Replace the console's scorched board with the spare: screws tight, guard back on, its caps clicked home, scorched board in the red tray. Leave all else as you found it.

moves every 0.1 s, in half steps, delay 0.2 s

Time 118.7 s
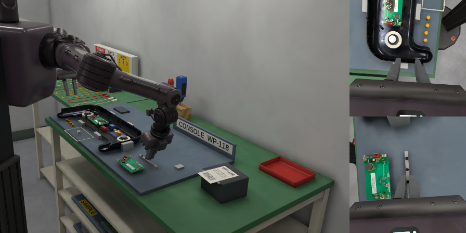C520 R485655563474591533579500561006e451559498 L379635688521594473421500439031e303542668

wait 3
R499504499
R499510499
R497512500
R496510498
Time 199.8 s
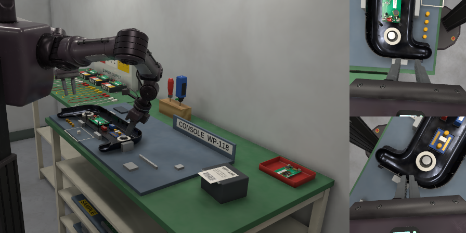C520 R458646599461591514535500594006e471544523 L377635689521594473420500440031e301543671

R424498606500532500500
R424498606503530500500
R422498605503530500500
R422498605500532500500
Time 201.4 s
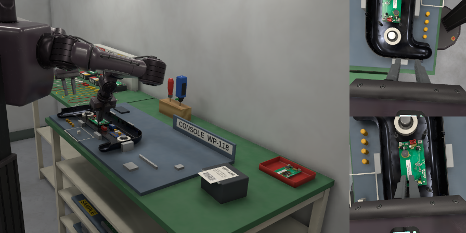C520 R419654655474591533579500561006e484575576 L377635690521594473420500440031e301542671

hold
R499498499
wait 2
R500502497
R500504497
R500502497
R499500499
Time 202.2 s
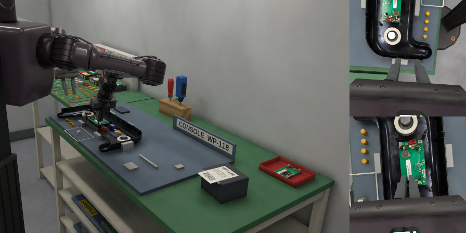C520 R419654655474591533579500561006e484575576 L377635690521594473420500440031e301542671

hold
hold
hold
R499504499
R499510499
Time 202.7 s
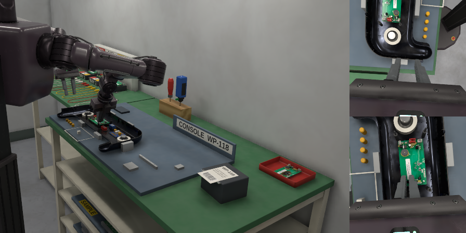C520 R419655655474591533579500561006e484575576 L377635690521594473420500440031e301542671

hold
R499502499
hold
hold
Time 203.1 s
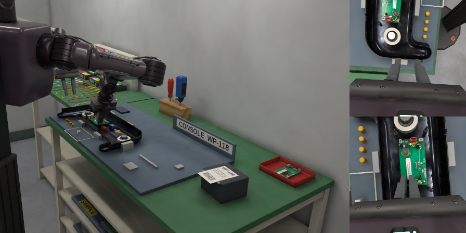C520 R419656655474591533579500561006e484575576 L377635690521594473420500440031e301542671

R499502499500500500510
R499502499500502500507
hold
hold
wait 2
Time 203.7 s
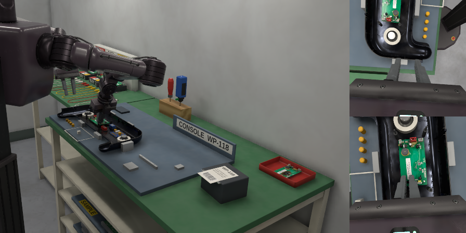C520 R419656655474591534579500561006e484575576 L377635690521594473420500440031e301542671

R499494499
R497488497
R497480497
R499472499
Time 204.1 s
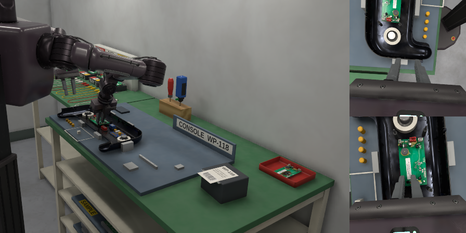C520 R419656655474591533580500561013e484575576 L377635690521594473420500440031e301542671

R497474500
R497486500
hold
R499498499
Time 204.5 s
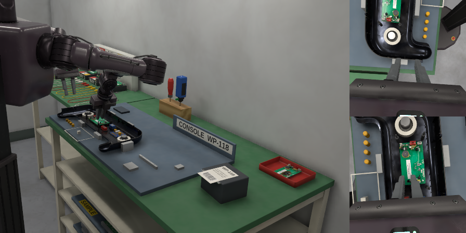C520 R419651655474591534580500561013e484574575 L377635690521594473420500440031e301542671

hold
R499490499501500499540
R499474499501500499540
R506454503500504500540
R521432511500512500540
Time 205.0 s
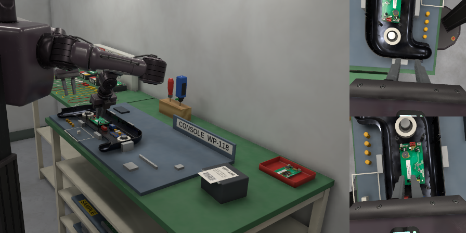C520 R419650655474591534580500561013e484574575 L377635690521594473420500440031e301542671

R547428524500524500532
R578438540500540500500
R601448551499552499500
R611452558499558499500
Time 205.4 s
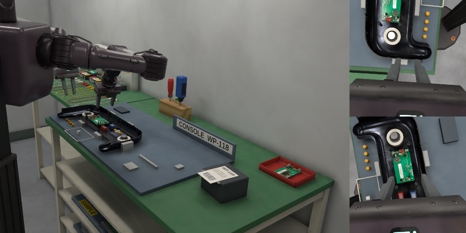C520 R428635659479590537587500549062e485569574 L377635690521594473420500440031e301542671

R612454560500560500500e499484523
R614454555500560500500
R614452555501560499500
R614454555501560499500e493480548
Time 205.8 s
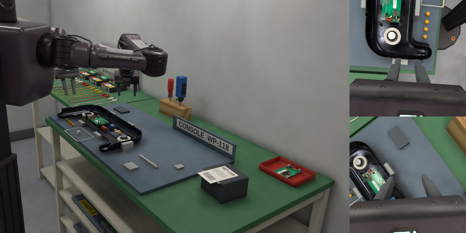C520 R453625672497591542600500506062e485566576 L377635690521594473420500440031e301542671

R613456554499558499500e488456558 Le506500500
R613454554499558499500e482440566 Le506500500
R610454551500558497500e473436571
R606456549502556496500e465446576
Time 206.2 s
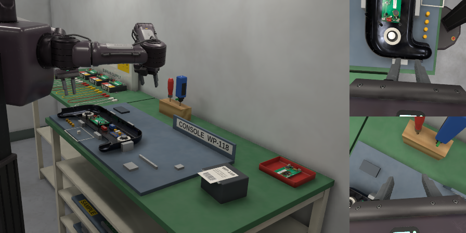C520 R479615685515591538592501461062e484560585 L377635690521594473420500440031e301542671

R593460542502548496500
R574468533500540497500
R551478523501530499500
R531486512501518499500
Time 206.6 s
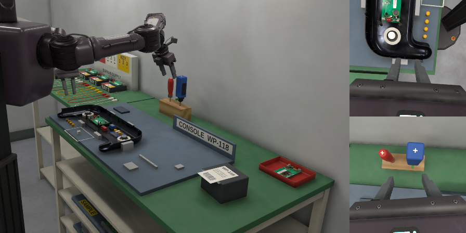C520 R502607695530591529569500428062e477548599 L377635690521594473420500440031e301542671

R515492505499508499500
hold
hold
R496498498501500499500
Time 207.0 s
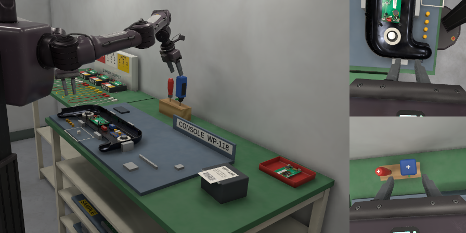C520 R509604698533591525560500420062e472546608 L377635690521594473420500440031e300542671

hold
hold
R496498496
R497500497
R501508499
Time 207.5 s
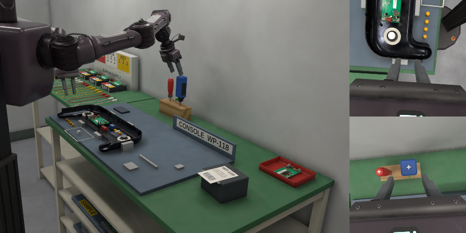C520 R508604698534591525560500420062e472546608 L377635690521594473420500440031e300542671

R506522503
R514538506500502500500
R518550511500504500500
R521556514
